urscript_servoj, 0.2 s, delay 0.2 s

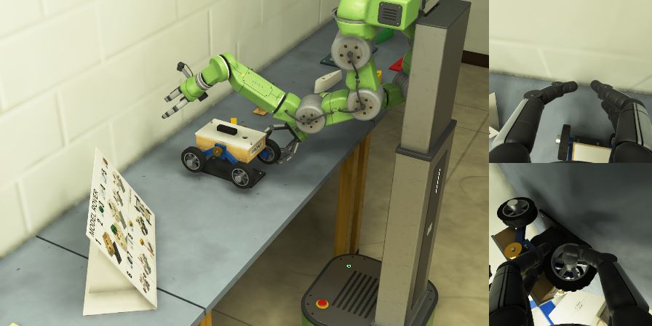R joints -48 -40 40 92 13 -40 -140, 374 134 70, 55 64 -54, -71 0 -71, 19, tips 18 -37 147, 18 -3 138, -18 48 148, -18 -48 147. L joints 15 -17 70 67 30 -84 107, 648 322 261, 76 10 -64, 13 -99 0, 19, tips 18 38 146, 18 2 139, -18 -61 146, -18 61 147. Torso joints 746. Base. Camera -596 1952 1293, 43 -73 -53, -86 -51 0
servoj([-0.8363, -0.7059, 0.7007, 1.6015, 0.2184, -0.6966, -2.4411]) # right
rq_move(218) # right
set_thumb([0.018, -0.037, 0.147]) # right
set_index([0.018, -0.003, 0.138]) # right
set_middle([-0.018, 0.048, 0.148]) # right
set_ring([-0.018, -0.048, 0.147]) # right
servoj([0.2627, -0.2966, 1.2253, 1.1711, 0.5321, -1.4577, 1.8676]) # left
rq_move(216) # left
set_thumb([0.018, 0.038, 0.146]) # left
set_index([0.018, 0.002, 0.139]) # left
set_middle([-0.018, -0.061, 0.146]) # left
set_ring([-0.018, 0.061, 0.147]) # left
set_torso([0.746])
set_base([0.000, 0.000, 0.0000])

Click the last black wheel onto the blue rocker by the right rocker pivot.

servoj([-0.8540, -0.6895, 0.7016, 1.5878, 0.1950, -0.6971, -2.4110]) # right
rq_move(216) # right
set_thumb([0.018, -0.038, 0.147]) # right
set_index([0.018, -0.002, 0.140]) # right
set_middle([-0.018, 0.034, 0.148]) # right
set_ring([-0.018, -0.033, 0.147]) # right
servoj([0.2652, -0.2956, 1.2245, 1.1701, 0.5345, -1.4570, 1.8655]) # left
rq_move(215) # left
set_middle([-0.018, -0.061, 0.147]) # left
set_base([0.000, 0.000, 0.0005])
